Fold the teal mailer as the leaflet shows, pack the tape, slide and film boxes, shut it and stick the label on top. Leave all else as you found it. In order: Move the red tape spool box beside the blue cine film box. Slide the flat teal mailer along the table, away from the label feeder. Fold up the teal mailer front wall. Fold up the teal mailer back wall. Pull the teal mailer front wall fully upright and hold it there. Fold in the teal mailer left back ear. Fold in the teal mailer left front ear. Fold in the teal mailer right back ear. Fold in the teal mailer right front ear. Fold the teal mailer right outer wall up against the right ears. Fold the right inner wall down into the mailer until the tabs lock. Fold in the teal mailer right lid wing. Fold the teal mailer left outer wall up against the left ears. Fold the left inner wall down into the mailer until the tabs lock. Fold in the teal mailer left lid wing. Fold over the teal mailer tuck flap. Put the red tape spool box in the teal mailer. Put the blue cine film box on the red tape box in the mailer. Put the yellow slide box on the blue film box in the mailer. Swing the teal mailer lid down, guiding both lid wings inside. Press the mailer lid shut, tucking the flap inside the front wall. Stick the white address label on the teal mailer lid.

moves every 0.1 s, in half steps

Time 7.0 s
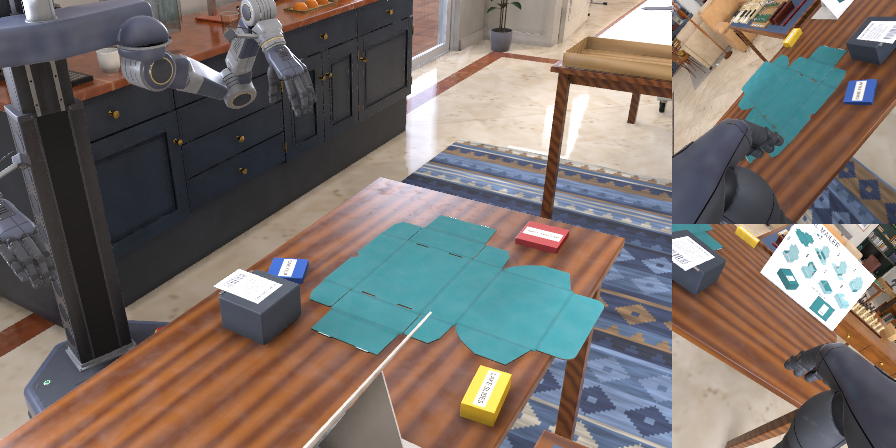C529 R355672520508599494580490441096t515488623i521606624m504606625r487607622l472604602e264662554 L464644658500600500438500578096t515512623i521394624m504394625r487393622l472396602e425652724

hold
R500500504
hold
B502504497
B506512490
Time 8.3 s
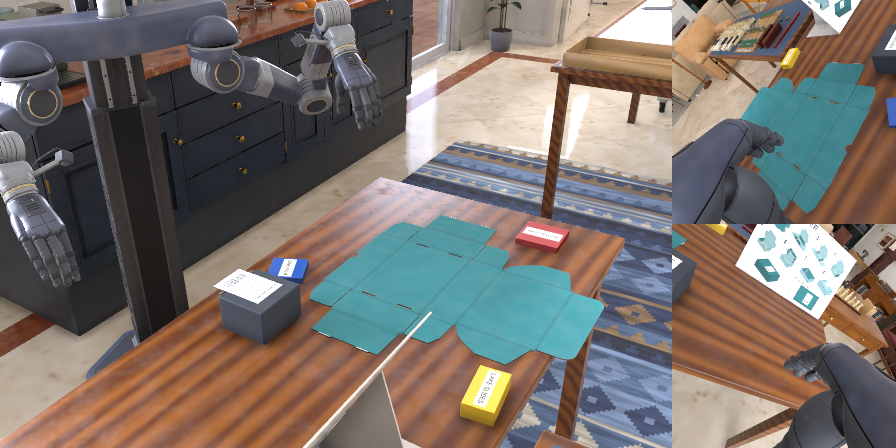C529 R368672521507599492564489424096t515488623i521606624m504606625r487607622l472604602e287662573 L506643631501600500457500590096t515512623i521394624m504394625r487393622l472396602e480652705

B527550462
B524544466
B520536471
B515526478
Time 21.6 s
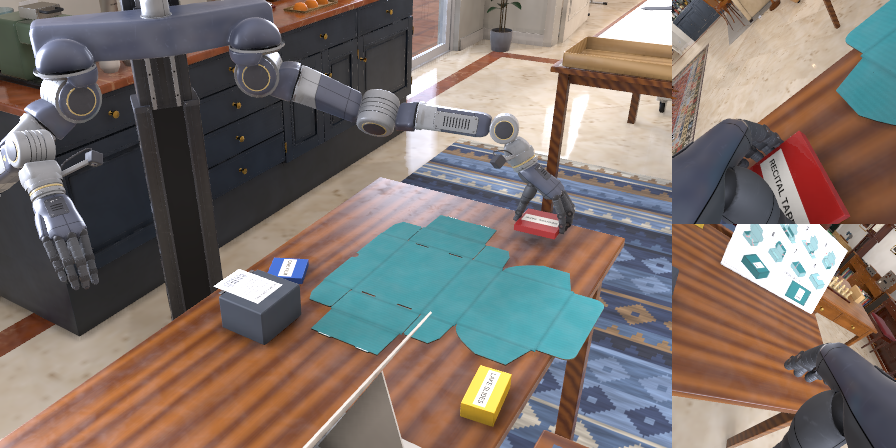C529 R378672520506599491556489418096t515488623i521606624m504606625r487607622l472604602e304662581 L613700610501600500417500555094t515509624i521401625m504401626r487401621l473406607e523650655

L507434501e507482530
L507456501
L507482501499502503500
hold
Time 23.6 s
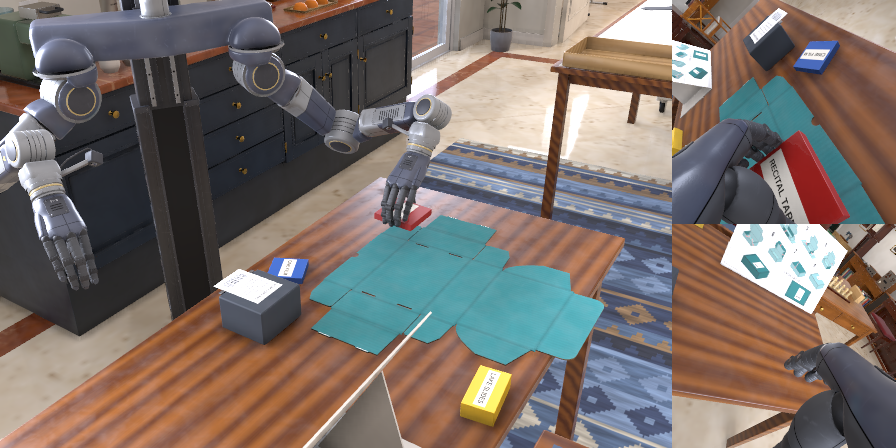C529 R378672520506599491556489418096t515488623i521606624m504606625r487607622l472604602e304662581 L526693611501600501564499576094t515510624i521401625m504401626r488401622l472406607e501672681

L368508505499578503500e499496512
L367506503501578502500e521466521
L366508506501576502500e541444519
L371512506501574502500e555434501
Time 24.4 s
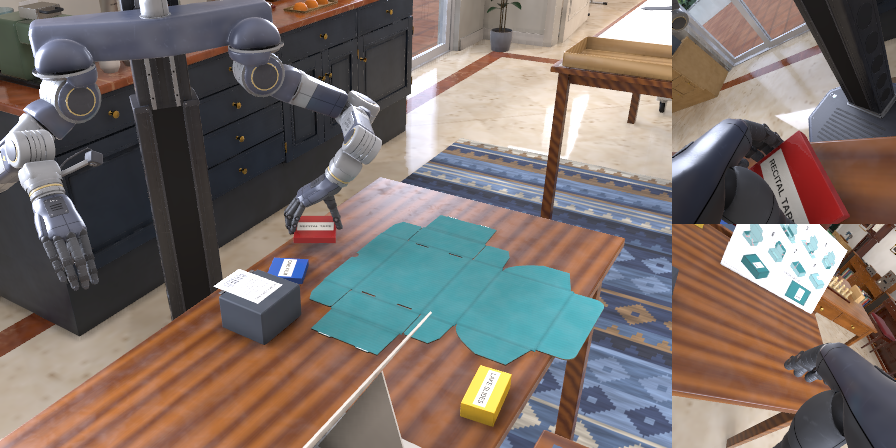C529 R378672520506599491556489418096t515488623i521606624m504606625r487607622l472604602e304662581 L480704612501600501600500495094t515510624i521401625m504401626r488401621l472406607e510660683

L501554502
L503536501
L503518501
hold
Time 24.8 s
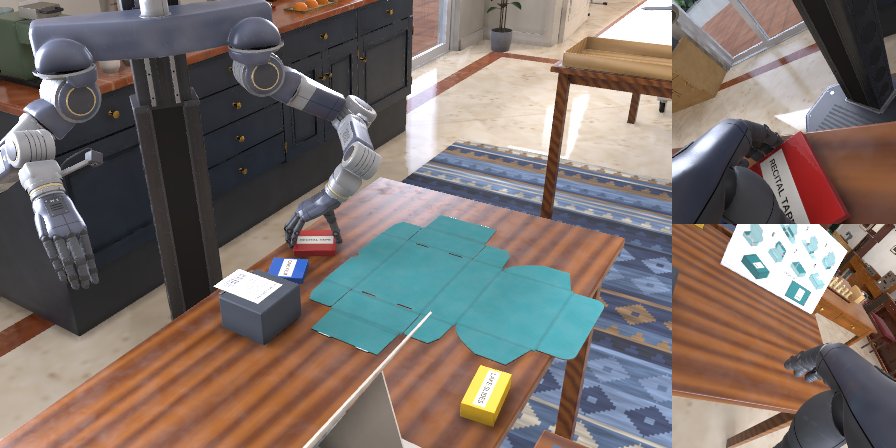C529 R378672520506599491556489418096t515488623i521606624m504606625r487607622l472604602e304662581 L480711612500600500600500495094t516510624i521401625m504401625r488401621l472406607e508663683

hold
hold
L503502503
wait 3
L501504502t500492502i500506501m500502500r500501500
Lt500499500i500501500m500501500r500501500
Lt500501500i500499500m500499500r500499500l500499500
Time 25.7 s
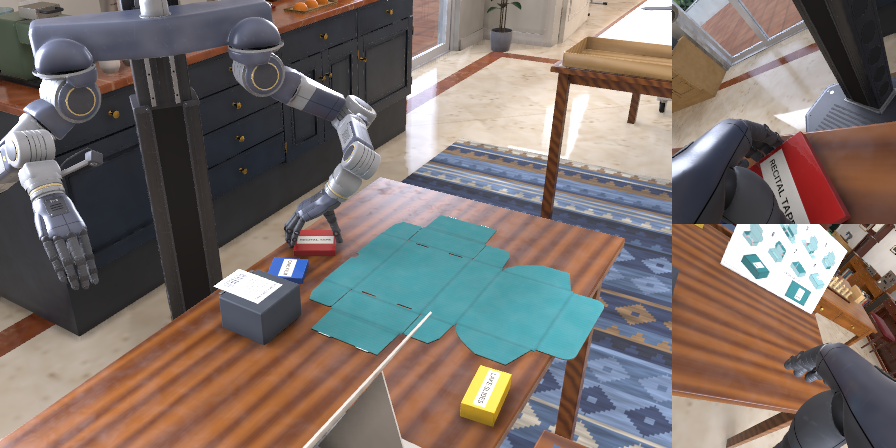C529 R378672520506599491556489418096t515488623i521606624m504606625r487607622l472604602e304662581 L480711612500600500600500495096t516512623i521401625m504401625r488401621l472406607e508663683

Lt500501499i500497500m500497500r500497500l501500500
Lt500502499i500496500m500495500r500495500l500496499
Lt500503498i500493498m500492499r500492499l500493497
Lt500507496i500493497m500490497r500491498l499489494
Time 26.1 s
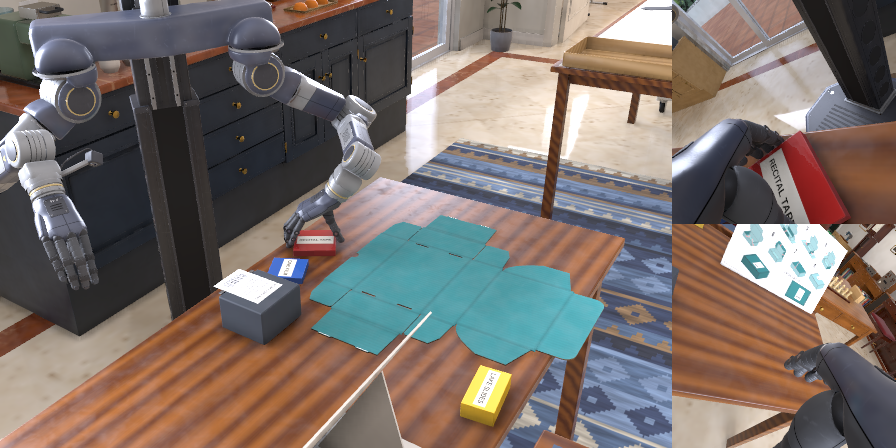C529 R378672520506599491556489418096t515488623i521606624m504606625r487607622l472604602e304662581 L480711612500600500600500495096t516515621i521394624m504394625r488393621l472400605e508663683

Lt499504498m500494498l500492496
Lt501501500l500494496
Ll500496497
hold
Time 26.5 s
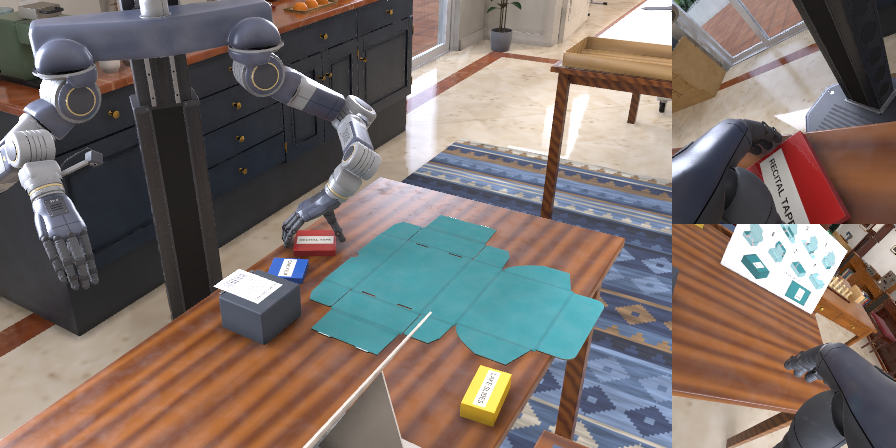C529 R378672520506599491556489418096t515488623i521606624m504606625r487607622l472604602e304662581 L480711612500600500600500495096t517517621i522390622m504389623r487389620l472392599e508663683

Lt501499500l500499500
Lt498499500
Lt498499500
hold
hold
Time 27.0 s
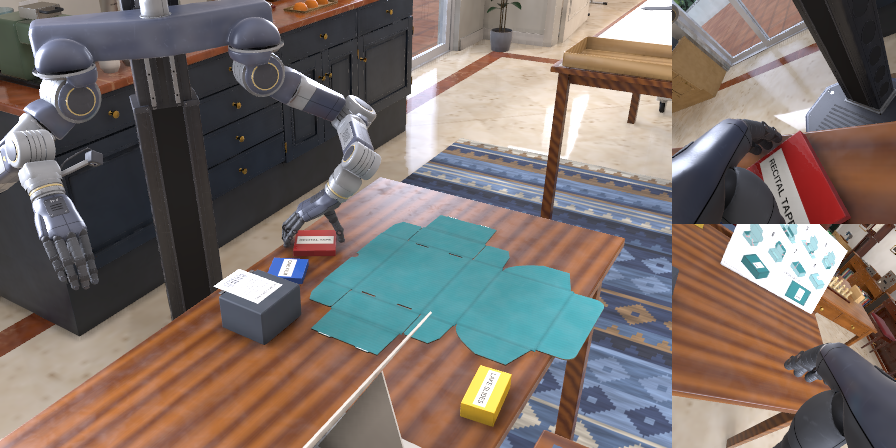C529 R378672520506599491556489418096t515488623i521606624m504606625r487607622l472604602e304662581 L480711612500600500600500495096t515516621i522390622m504389623r487389620l472392600e508663683

L503494501
L503476501
L503454501
L501436502
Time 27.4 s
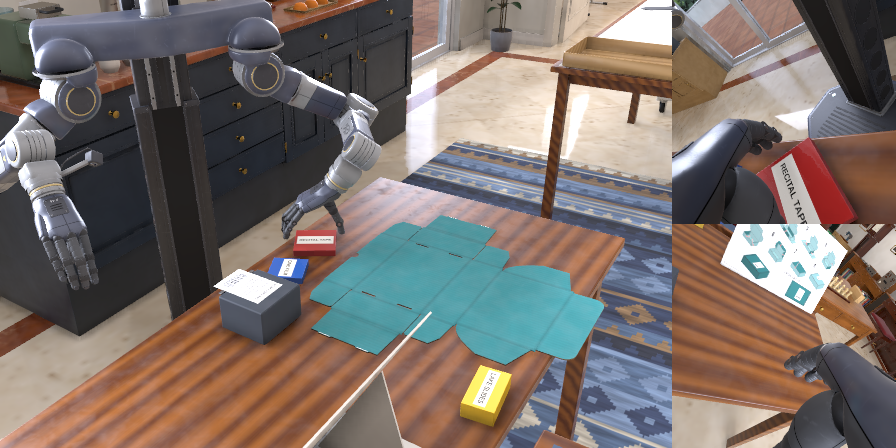C529 R378672520506599491556489418096t515488623i521606624m504606625r487607622l472604602e304662581 L480703611500600500600500495096t515516621i522390622m504389623r487389620l472392600e510662683

L502428504
L502434504e528468481
L503450501e531460482
L503476501e523472483
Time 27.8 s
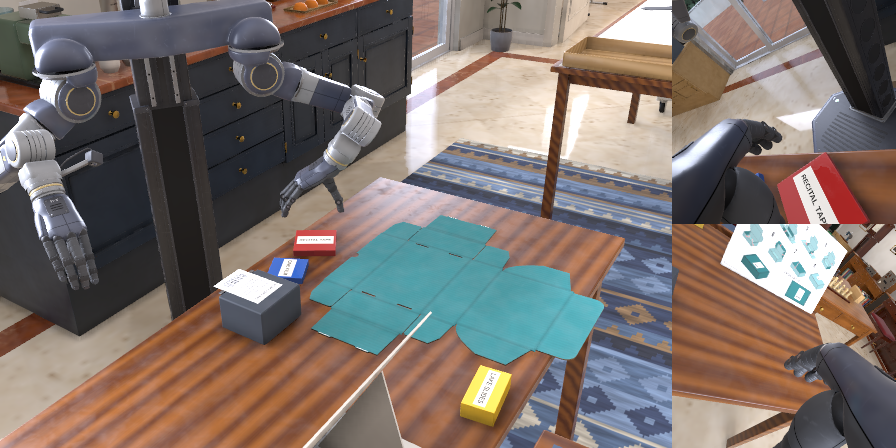C529 R378672520506599491556489418096t515488623i521606624m504606625r487607622l472604602e304662581 L480690612500600500600500495096t515516621i522390622m504389623r487389620l472392600e514655682

Le510490484
L502502504
hold
B500502502
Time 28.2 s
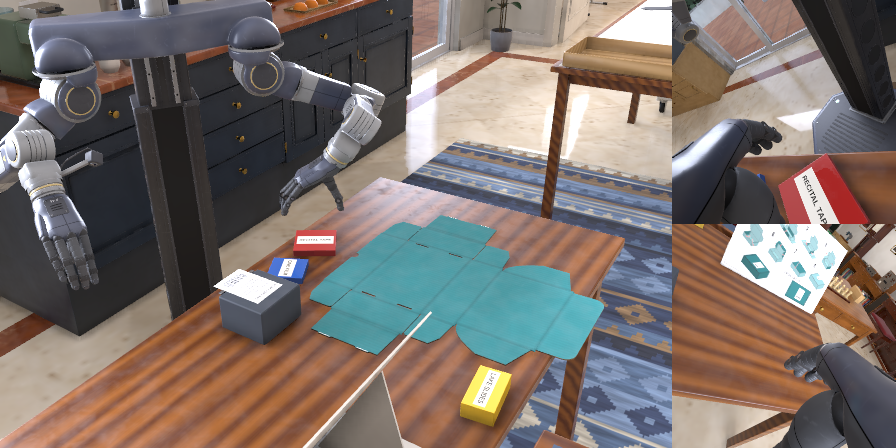C529 R378672520506599491556489418096t515488623i521606624m504606625r487607622l472604602e304662581 L480690612500600500600500495096t515516621i522390622m504389623r487389620l472392600e515654682

L503504501 B499511512
B498524527
B497537542
B496548554
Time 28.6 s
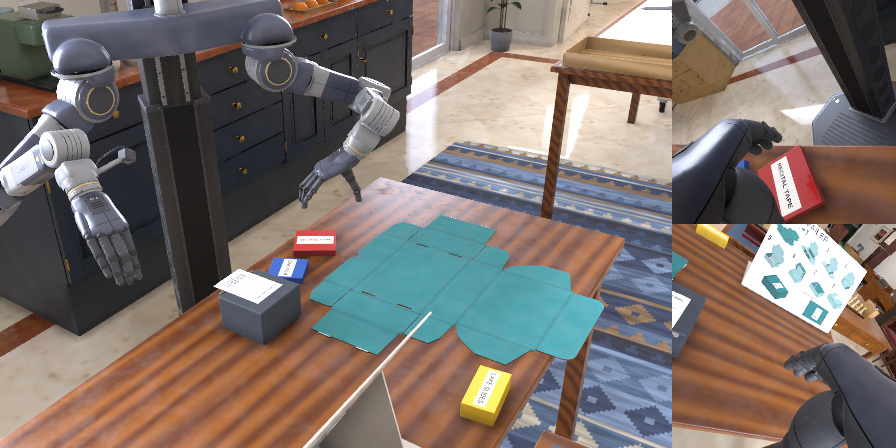C529 R401672524507599492564489424096t515488623i521606624m504606625r487607622l472604602e318662578 L494690624500600500600500505096t515516621i522390622m504389623r487389620l472392600e521654694

B495557563
B493563566
B493563566
B493558565
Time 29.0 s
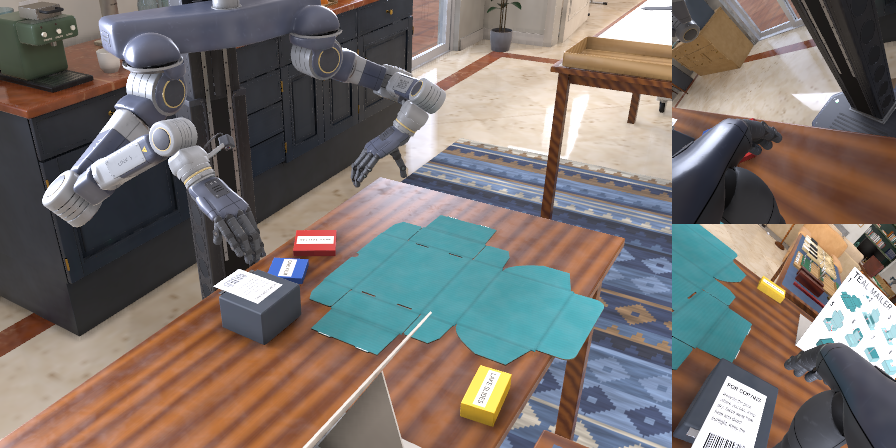C529 R452671540508599493578490438096t515488623i521606624m504606625r487607622l472604602e357663577 L523690657500600500597500525096t515516621i522390622m504389623r487389620l472392600e533654730

B494550559
B495540549
B498528535
B499516519
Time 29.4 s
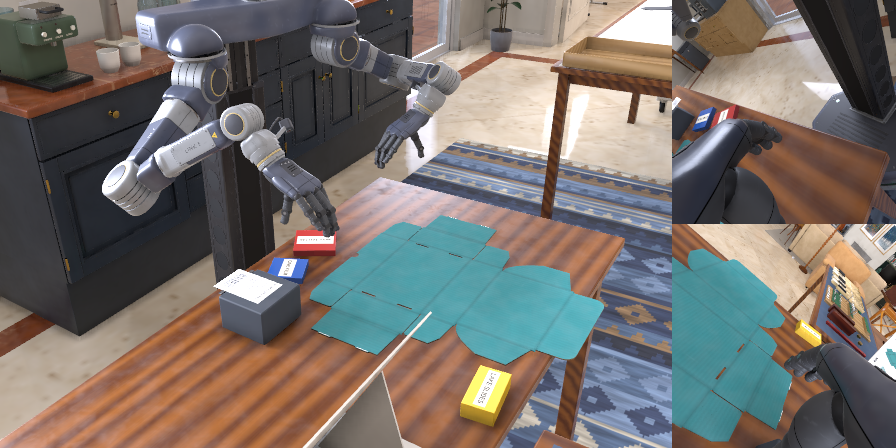C529 R482670557509599494585489449096t515488623i521606624m504606625r487607622l472604602e385663581 L536690682500600499593501537096t515516621i522390622m504389623r487389620l472392600e539654757

hold
hold
hold
hold
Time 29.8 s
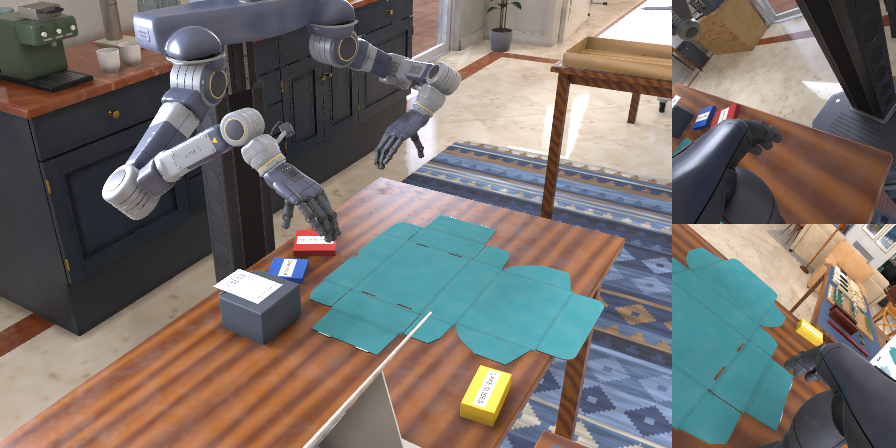C529 R481672555509599495585490448096t515488623i521606624m504606625r487607622l472604602e387663581 L535690680500600500593500537096t515516621i522390622m504389623r487389620l472392600e539654757

hold
hold
hold
hold
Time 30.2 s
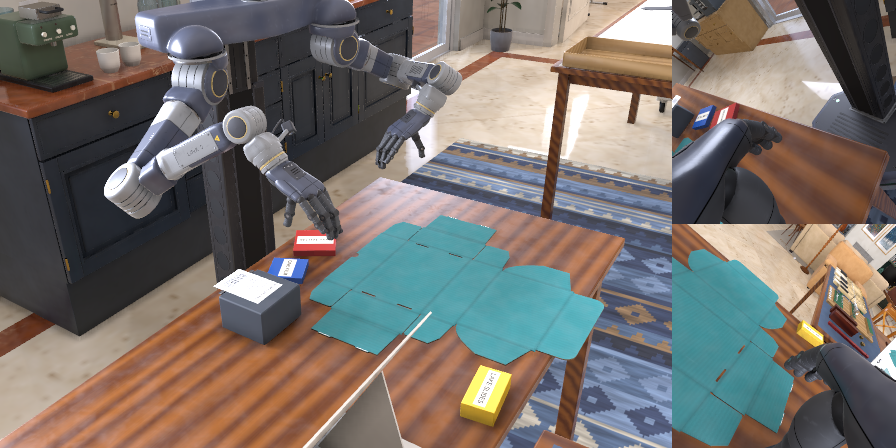C529 R482672555509599494585490449096t515488623i521606624m504606625r487607622l472604602e387663581 L536690681500600500593500537096t515516621i522390622m504389623r487389620l472392600e539654758

hold
hold
hold
Lt500499501i500501501m500501501
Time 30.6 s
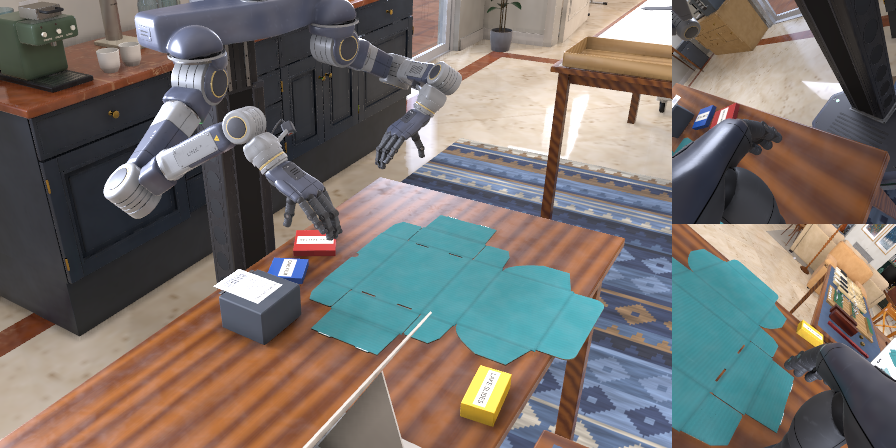C529 R481672555509599494585490449096t515488623i521606624m504606625r487607622l472604602e387663581 L536690681500600500593500537096t515516621i522390622m504389623r487389620l472392600e539654758

Lt500498501i500502501m500502501r500502501l500501500
Lt500497502i500504502m500503502r500503501l500502501
Lt500497501m500503501r500504502l500502502
Lt500498501l500503503
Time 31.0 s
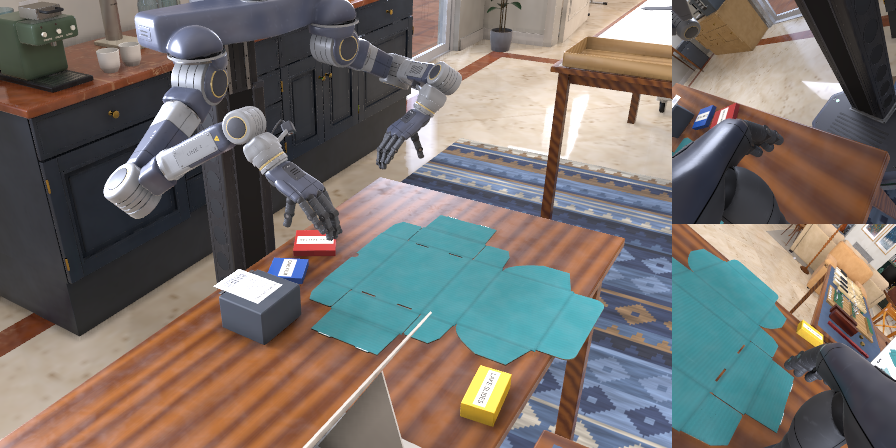C529 R481672555509599495585490449096t515488623i521606624m504606625r487607622l472604602e387663581 L536690681500600500593500537096t515513623i521394624m504393625r488392621l472394601e539654758

hold
Ll500501501
hold
hold
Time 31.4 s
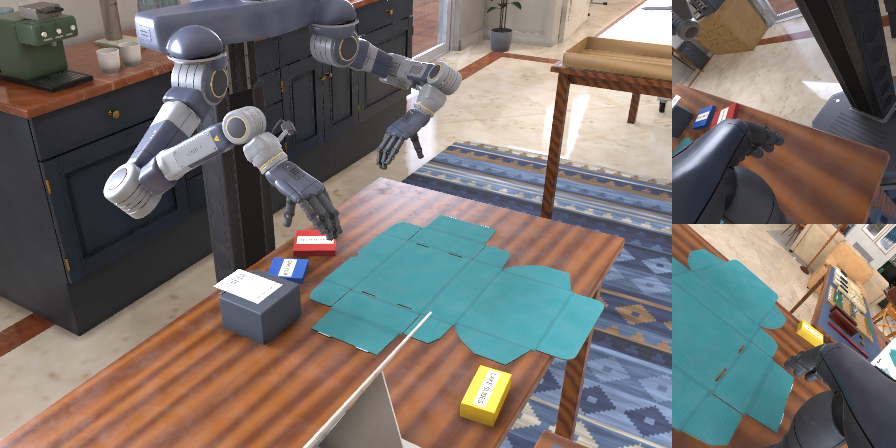C529 R481672555509599495585490449096t515488623i521606624m504606625r487607622l472604602e387663581 L536690681500600500593500537096t515513623i521394624m504393625r488393622l472396602e539654758

R514516483499498503500 L513504476501478497500
R534532463501498506500 L530508449501454497500
R550548445500498511500 L543512426502436495500
R560556433499496513500 L552514411504422494500e520510471
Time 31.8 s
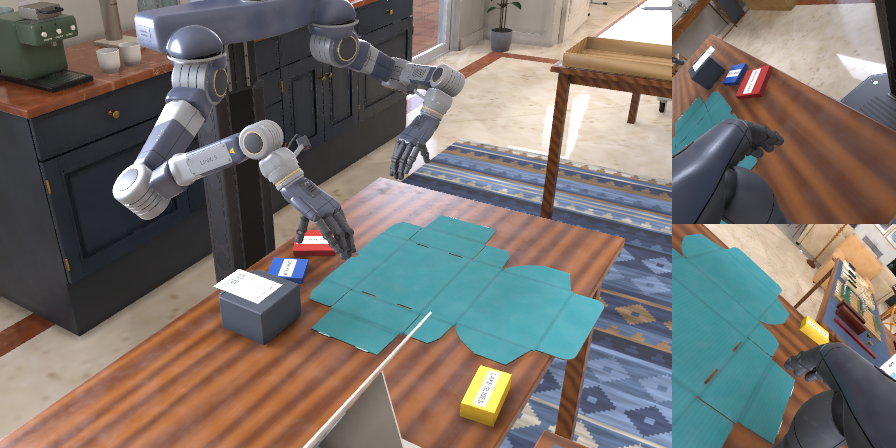C529 R489679546503600495587495450096t515488623i521606624m504606625r487607622l472604602e393662577 L543692669502600503573497568096t515513623i521394624m504393625r488393622l472396602e541657754

R564560427499496513500 L556514405501414493500e523508468
R565562426499496512500 L557514402501412493500
R564560427499496512500e578474469 L557514402501414493500
R563558430499496512500e582470474 L558512401502414490500
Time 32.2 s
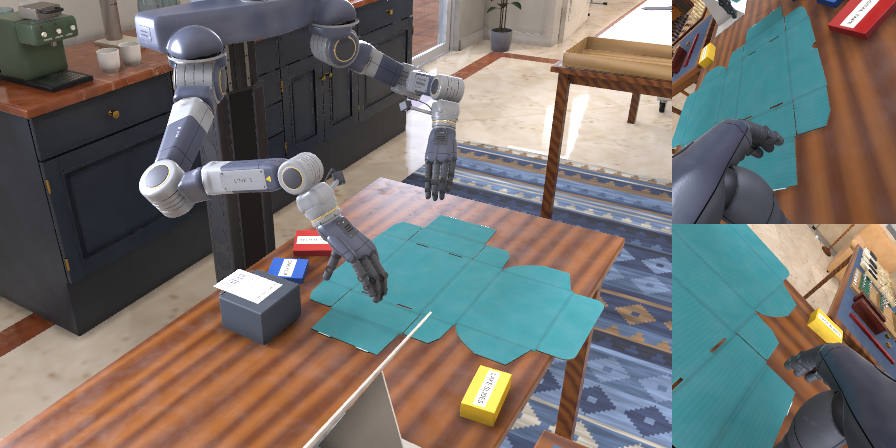C529 R503692530492600496588505453096t515488623i521606624m504606625r487607622l472604602e409657570 L556695648503600508517492598096t515513623i521394624m504393625r488393622l472396602e547658745

R552548439498496510500e575474481 L558512401502412490500
R538538454499498507500e563480489 L558512401500412491500
R522520475 L557512402500414491500
R506506493497500499500 L554512405500416491500
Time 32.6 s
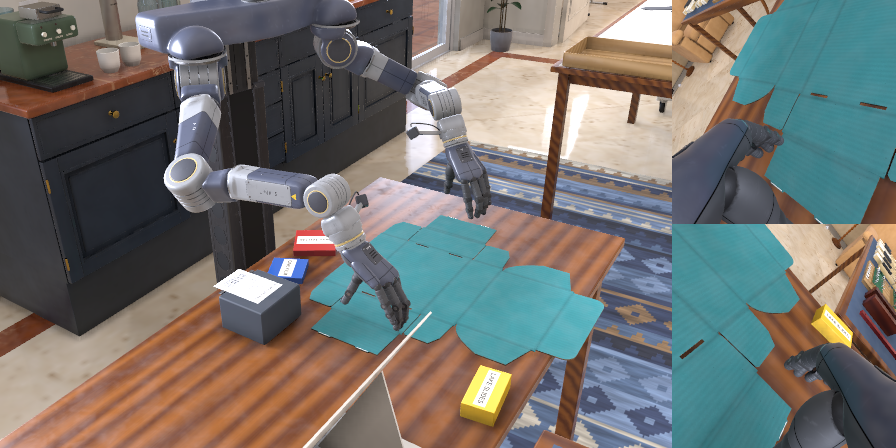C529 R511699522488599496588509454096t515488623i521606624m504606625r487607622l472604602e422653567 L569698627502599512454490588096t515513623i521394624m504393625r488393622l472396602e556659724

R498500501 L544510418501428493500
L534506439501444493500
L520504467500468496500
L507502490
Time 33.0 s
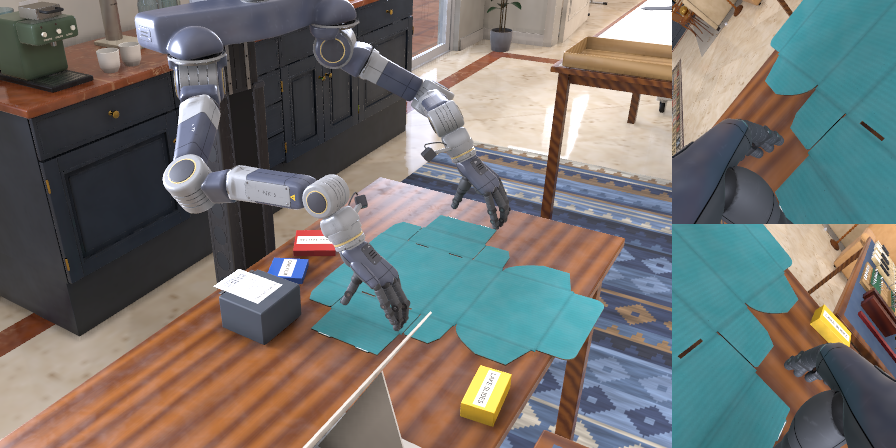C529 R511699522488599495589508454096t515488623i521606624m504606625r487607622l472604602e422653567 L575699615500599513427491567096t515513623i521394624m504393625r488393622l472396602e559659705

L501500502499498498500
hold
hold
hold
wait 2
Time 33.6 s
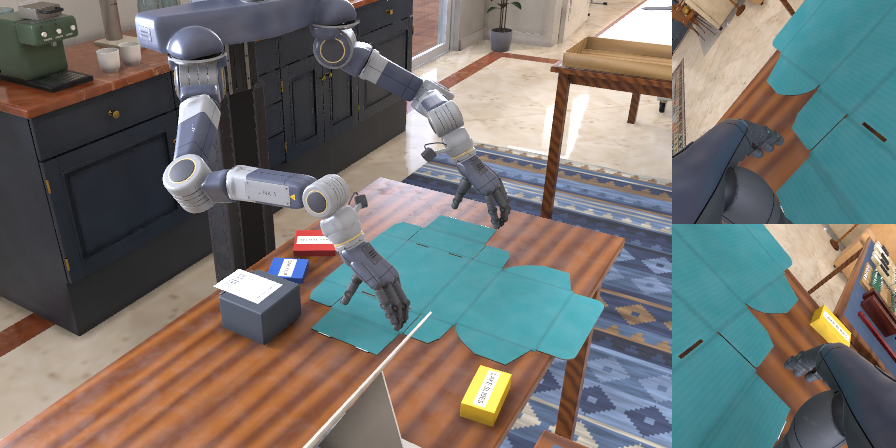C529 R511699522488599495589508454096t515488623i521606624m504606625r487607622l472604602e422653567 L576699615501599513426492567096t515513623i521394624m504393625r488393622l472396602e559659705

R499502503 L498500501
hold
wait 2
R501524502500498500500 L498526505
R505548502 L499548507500498500500
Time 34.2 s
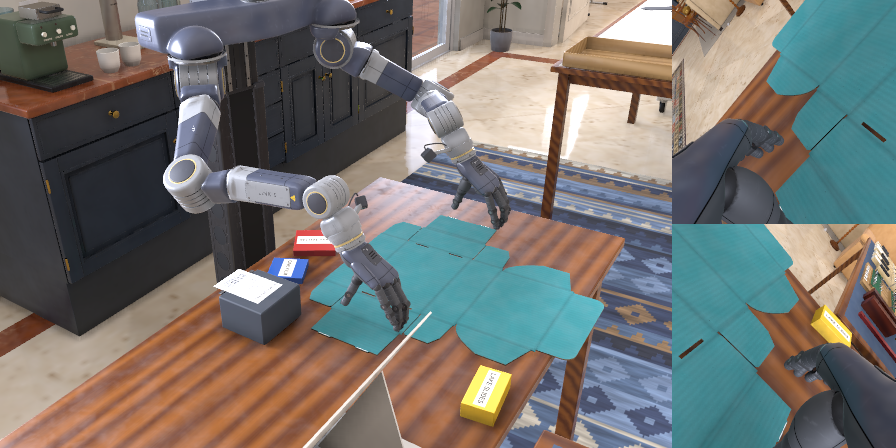C529 R511701522488599495589508455096t515488623i521606624m504606625r487607622l472604602e422654568 L575701616501599513426492567096t515513623i521394624m504393625r488393622l472396602e558660705

R505552502500498500500 L499552507e491514504
R503542501 L500542504500498500500
R501530502 L499530503
R499522503 L497522503
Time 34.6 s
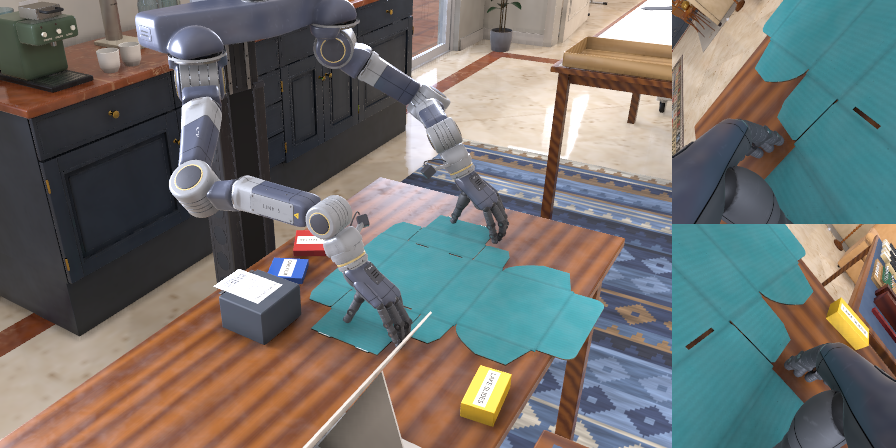C529 R512710522488599495589508455096t515488623i521606624m504606625r487607622l472604602e424657570 L575710616500599513425491566096t515513623i521394624m504393625r488393622l472396602e556663706

R499512503 L499512503
Lm500501501
L500506500
hold
Rm501501501 L498506501
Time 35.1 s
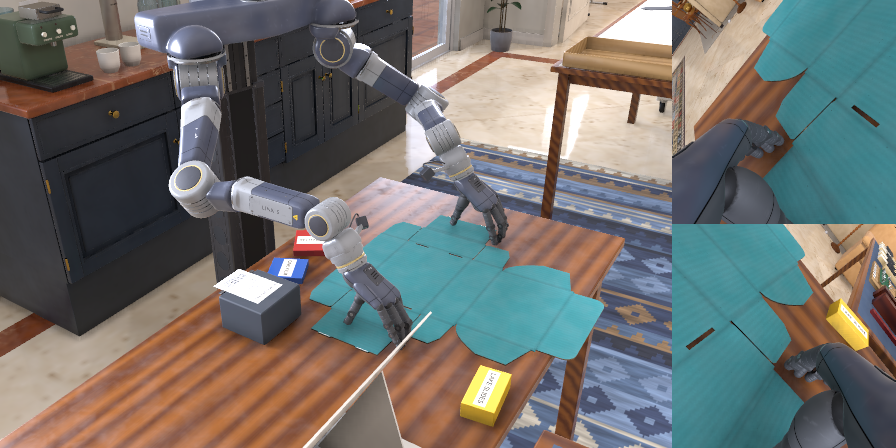C529 R512710522490599494589506455096t515488623i521606624m504605625r487607622l472604602e424658570 L575711616501599513425493566096t515513623i521394624m504394625r488393622l472396602e556664706

R494504507m501502501 L492502501
R491502513 L486500504
R490502518 L482498504
R492502521 L484500507
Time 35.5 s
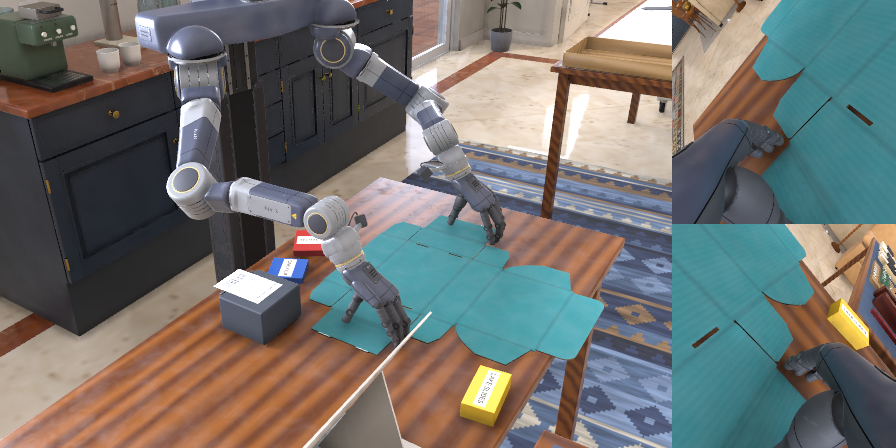C529 R511710524489599494589507455096t515488623i521606624m504609625r487607622l472604602e422659570 L573710617501599513425492566096t515513623i521394624m504393625r488393622l472396602e555664707

R506502532502498504500m501498500 L495500528500498500500
R522502545501494502500m501497500 L510500550500496500500
R532504556501494502500e517496499 L517502562500494500500e495502553
R535504557501494502500 L519502566
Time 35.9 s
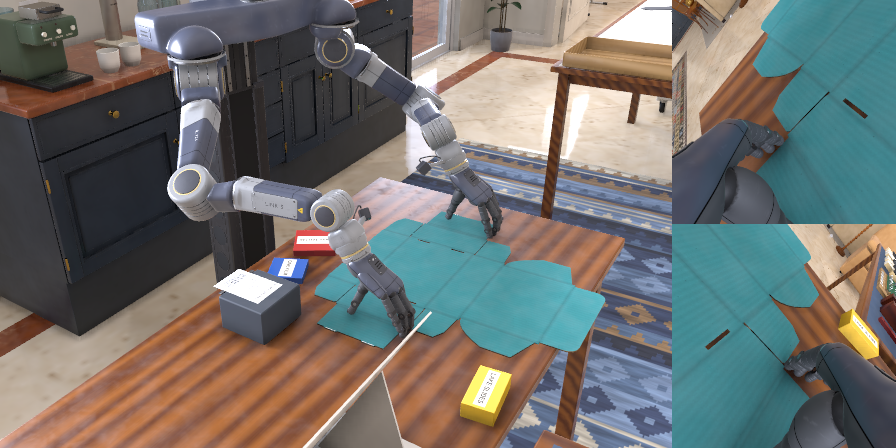C529 R515710532489599494590507458096t515488623i521606624m504607625r487607622l472604602e423660571 L574710626500599513424492564096t515513623i521394624m504394626r488393622l472396602e554666715

R535504557501494502500 L517502567500496500500
R535504557503494501500m501499501 L516502565500494500500
R535504557501494502500 L515502563502494499500
R533504558501494502500i501500500 L515502563503494501500e486496550
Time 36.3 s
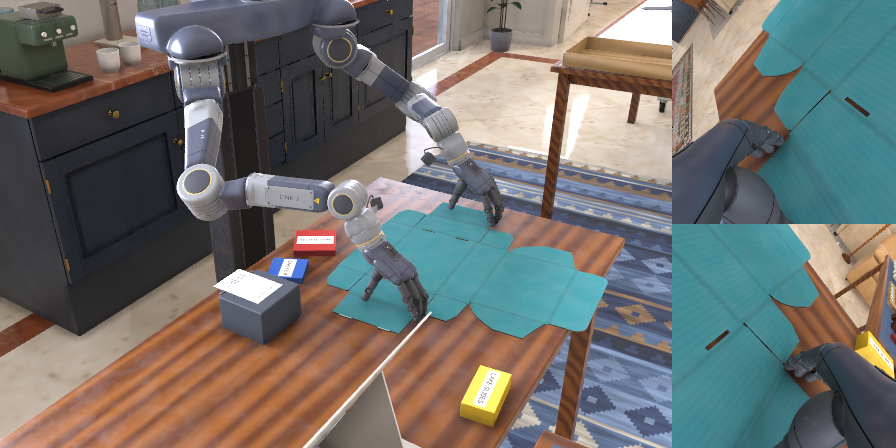C529 R522710543489599493592508461096t515488623i521606624m504606626r487607622l472604602e427661572 L578710640500599513421492561096t515513623i521394624m504394626r488393622l472396602e549668727

R533504558503494501500 L515502563501494502500e486494550
R535504557503494501500m501499500 L516502565500494500500e481496550
R535506559501494502500 L516502565500496500500
R533506558501492502500e533494505 L516502565500496500500
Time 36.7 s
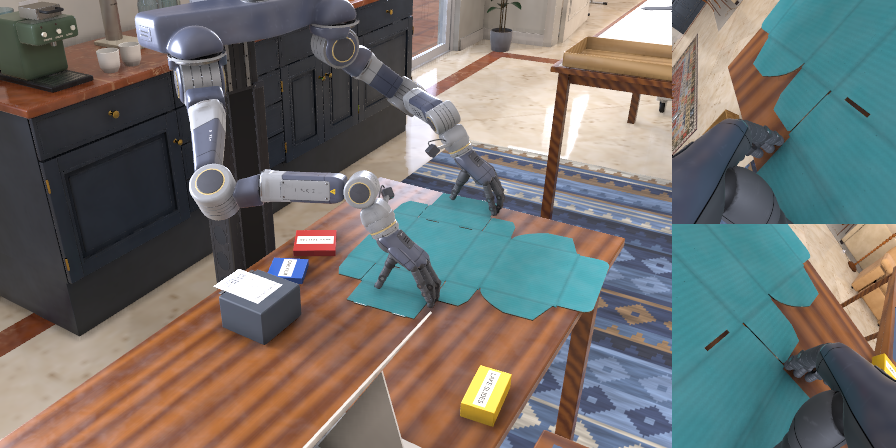C529 R530710555489599493593508465096t515488623i521606624m504605625r487607622l472604602e433661574 L582710654499599513419492558096t515513623i521394624m504394626r488393622l472396602e544667739

R533504558m501500500e533492505 L515502563500494500500
R533504558501494502500e534494507 L515502563503494501500
R534506555501494502500i501501500m502501500e535496508 L515502561503496501500
R529504550503494501500e533496509 L514502555500496500500
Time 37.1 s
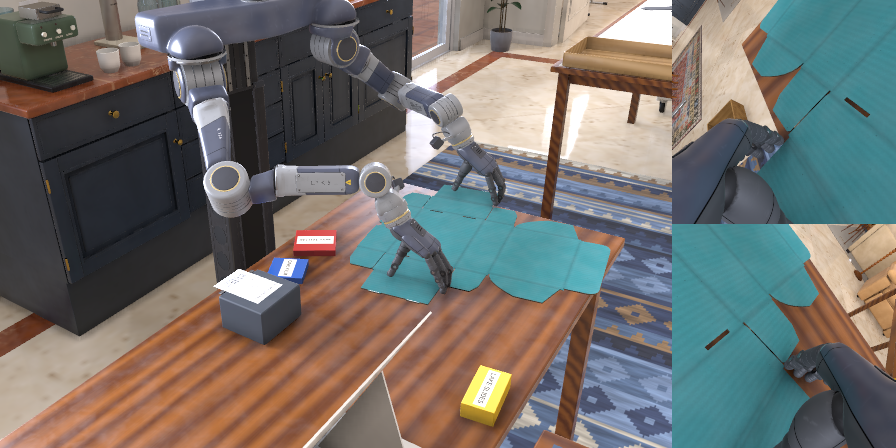C529 R536710565489599492594508468096t515488623i521606624m504605625r487607622l472604602e440660575 L585710666499599513417491555096t515513623i521394624m504394626r488393622l472396602e538666749

R517504532 L509502533500496500500
R506506513500498500500
hold
Rm500501500 L497500499
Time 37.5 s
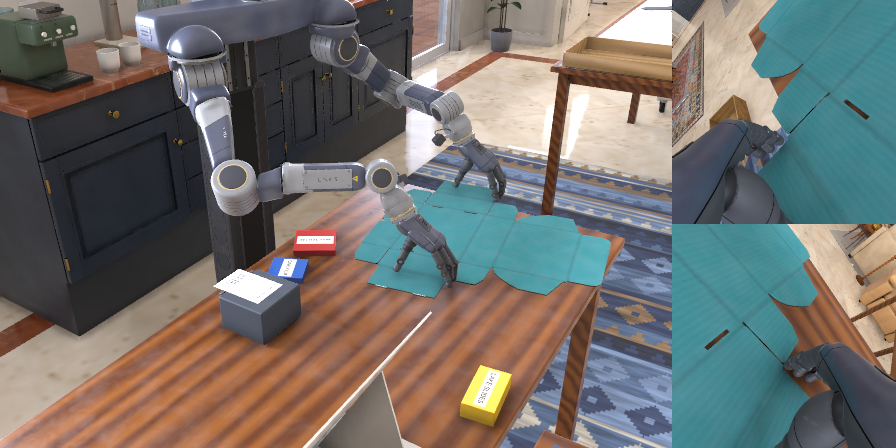C529 R540710571490599492595507470096t515488623i521605624m505606625r487607622l472604602e442660576 L586710671498599513416491553096t515513623i521394624m504394626r488393622l472396602e536666752

hold
hold
R499474507 L504472489498506501500
R496450520502500499500i500501500 L508448474498516501500
